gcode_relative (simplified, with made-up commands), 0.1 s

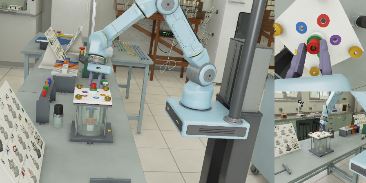R 593 102 1013, 15 32 -94, 91 -41 0, 27. Base. Camera 664 1474 1421, -19 -94 -29, -98 16 12

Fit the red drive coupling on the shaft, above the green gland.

G91 G1 X0.0 Y0.0 Z0.0 A0.0 B0.0 C0.0 S37.4
